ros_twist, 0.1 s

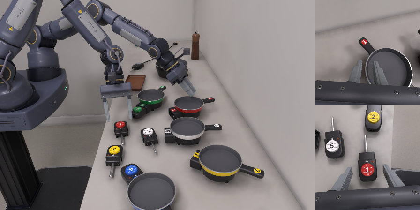R 463 -227 878, 7 -42 -90, -99 -17 0, 70. L 749 -82 899, 59 -24 -77, -38 -92 0, 24. Camera 599 -996 1335, 1 88 -47, 100 -3 -4

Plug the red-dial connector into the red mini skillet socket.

right_twist: {linear: {x: 0.000, y: -0.001, z: -0.103}, angular: {x: 0.00, y: 0.01, z: 0.04}}
right_gripper: {position: 0.070}
left_twist: {linear: {x: 0.001, y: 0.000, z: -0.067}, angular: {x: 0.00, y: 0.00, z: 0.00}}
left_gripper: {position: 0.024}
